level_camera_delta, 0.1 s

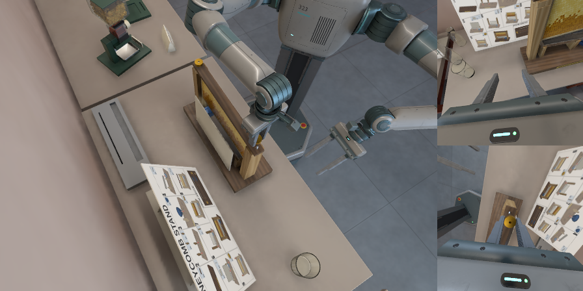R 134 794 398, -1 100 1, -79 0 -62, 31. L 365 941 370, -62 72 -31, -41 4 91, 66. Base. Camera 1178, 1 91 42, 100 -1 0

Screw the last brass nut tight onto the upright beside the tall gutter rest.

R509501494499497499492 L499500500500500500500
